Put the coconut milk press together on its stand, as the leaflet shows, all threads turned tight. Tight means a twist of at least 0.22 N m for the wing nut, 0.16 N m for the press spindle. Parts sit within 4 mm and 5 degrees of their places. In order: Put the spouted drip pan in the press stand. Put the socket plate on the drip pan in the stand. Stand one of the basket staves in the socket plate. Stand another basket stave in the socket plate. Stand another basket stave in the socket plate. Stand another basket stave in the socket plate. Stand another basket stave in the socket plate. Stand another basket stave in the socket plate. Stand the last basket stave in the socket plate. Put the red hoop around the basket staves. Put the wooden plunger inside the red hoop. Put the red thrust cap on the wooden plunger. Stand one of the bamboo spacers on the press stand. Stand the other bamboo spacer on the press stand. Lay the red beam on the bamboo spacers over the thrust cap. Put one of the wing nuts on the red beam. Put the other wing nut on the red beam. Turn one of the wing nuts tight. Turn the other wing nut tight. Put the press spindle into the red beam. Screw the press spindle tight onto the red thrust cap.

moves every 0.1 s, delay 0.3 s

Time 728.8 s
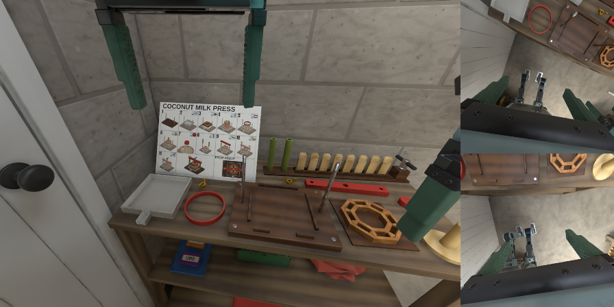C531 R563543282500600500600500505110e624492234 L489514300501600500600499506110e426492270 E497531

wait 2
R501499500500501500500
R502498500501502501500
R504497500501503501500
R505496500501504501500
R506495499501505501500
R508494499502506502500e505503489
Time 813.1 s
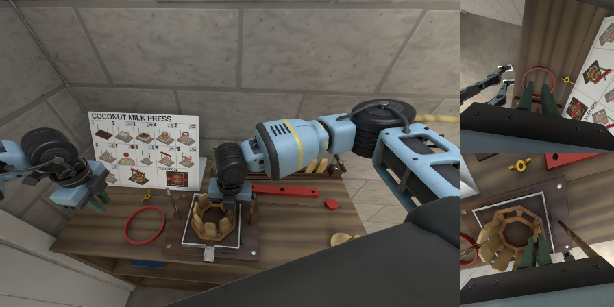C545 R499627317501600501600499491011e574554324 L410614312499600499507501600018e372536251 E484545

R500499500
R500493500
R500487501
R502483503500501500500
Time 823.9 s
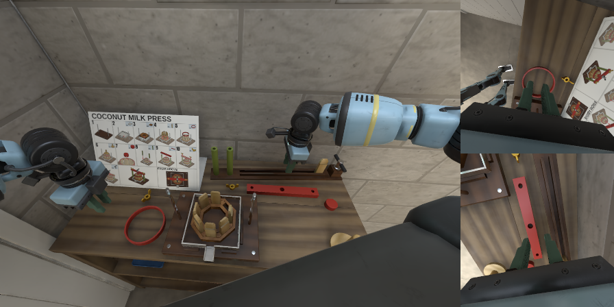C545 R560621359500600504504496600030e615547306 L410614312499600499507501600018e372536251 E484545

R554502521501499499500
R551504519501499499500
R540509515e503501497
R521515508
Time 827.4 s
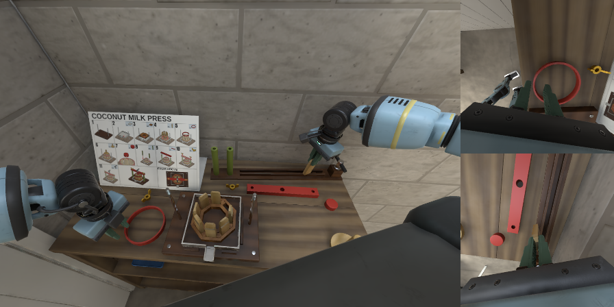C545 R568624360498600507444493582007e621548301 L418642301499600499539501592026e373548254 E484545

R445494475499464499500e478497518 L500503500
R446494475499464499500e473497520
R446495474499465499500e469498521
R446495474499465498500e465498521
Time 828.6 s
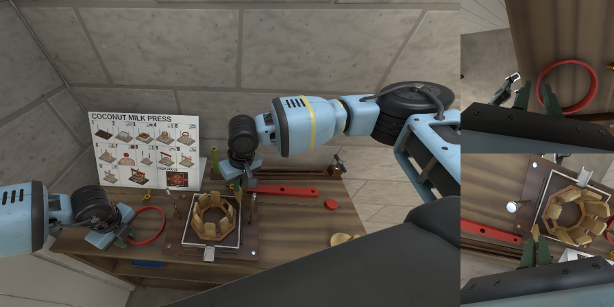C545 R498618327500600501420501440007e576545324 L419647301499600500539501592026e374551255 E484545

L500500500500501500500
R500500500
L500500500
hold
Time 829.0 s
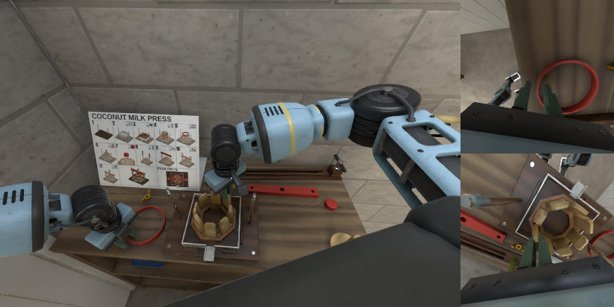C545 R496621326500600500424500435007e571547324 L418647301499600500540501592026e374551255 E484545

R500501500 L500502501500499499500
R500502500 L500505501
R500502500 L500506500501499499500
R500502500 L501505500501499500500
R500502500 L500506500500499500500
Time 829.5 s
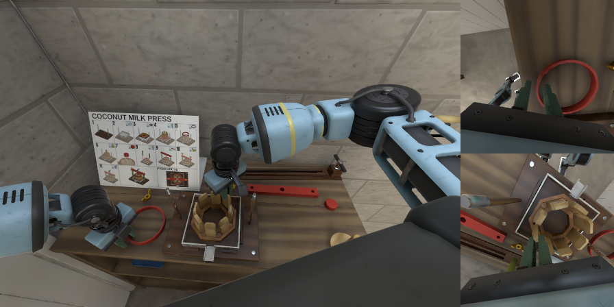C545 R496621326500600500424500436007e571548324 L418648301500600500539501592026e374552255 E484545

R500502500 L500506500
R499502500 L500506500
R499502500 L501505500
R500503500 L500505500
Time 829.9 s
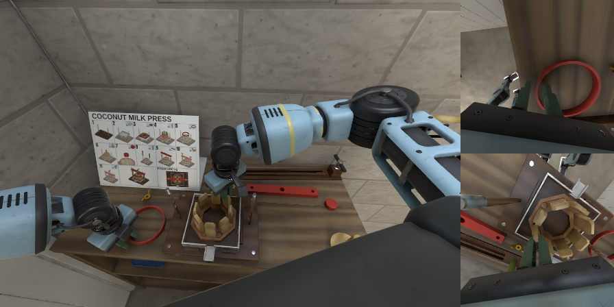C545 R496622326500600500424500436007e571548324 L419651301500600500538500592026e374553255 E484545

R500504500
R500505500
R500505500
R500505500
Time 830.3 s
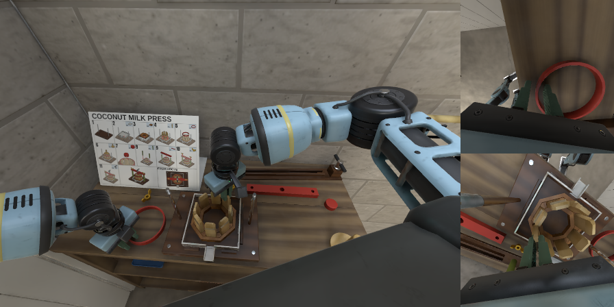C545 R496624326500600500424500436007e570549324 L419653301500600500538500592026e374554255 E484545

R500504500
R500505500
R500505500
R500504500
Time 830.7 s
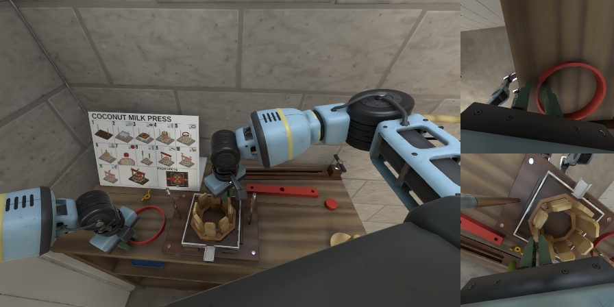C545 R496626326500600500424501436007e570550324 L419653301500600500538500592026e374554255 E484545

hold
hold
L500500500501499500474
hold
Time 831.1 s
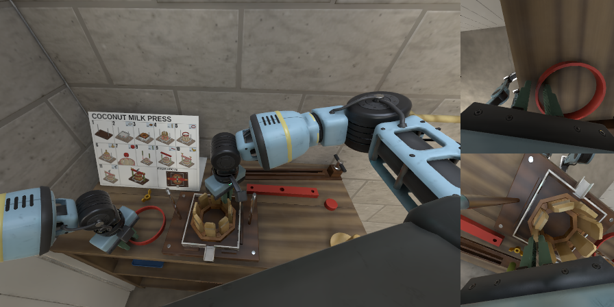C545 R496627326500600500424501436007e570551324 L419653301500600500538500592026e374554255 E484545

L500500500500500500500
hold
hold
hold
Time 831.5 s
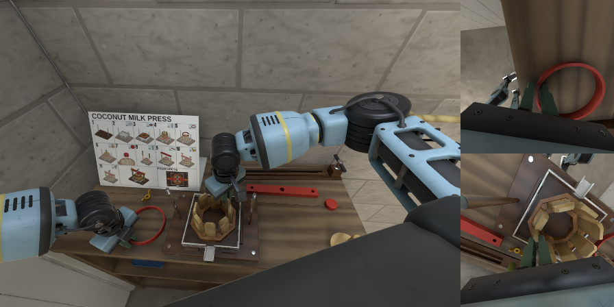C545 R496627326500600500424501436007e570551324 L419653301500600501538499593006e374554255 E484545

hold
hold
R500501500500500499515
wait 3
R500497500 L500497500
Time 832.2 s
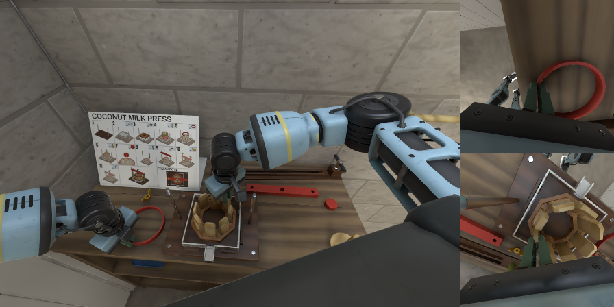C545 R496628326501600500424501436019e570551324 L419653301500600501538499593006e374554255 E484545

R500490500 L500491500
R502484500 L501481501
R506482501500501500500 L501469500
R517484503500503500526 L501458499
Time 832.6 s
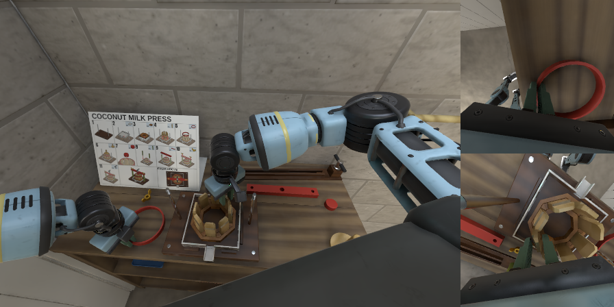C545 R496626326501600500424501436022e570550324 L419651301500600500538500593006e374554255 E484545

R535491505500507500500e535490494 L503449498e492473490
R550496508500510500500e548492489 L508446492e493471490
R558500509500512500500e554497484 L517451481499501500500e495475490
R560501509500512500500e556499479 L525461470e498481493
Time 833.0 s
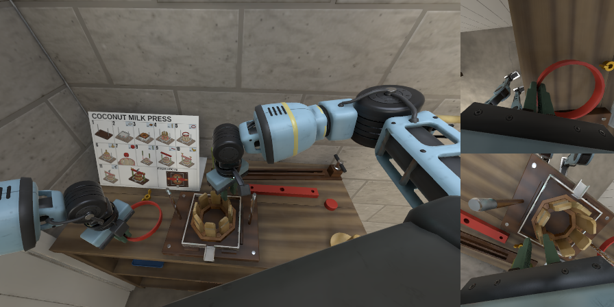C545 R501620327501600501421501438039e579546323 L419637301500600501538500593006e371545251 E484545

R561501506500512500500e555499474 L531476462499501501500e501488499
R561501501500513500500e553500469 L536487457498501501500e505493507
R561501495500514500500e551501465 L539493457498501500500e511496515
R560501488499513500500 L543496464498502500500e520497527
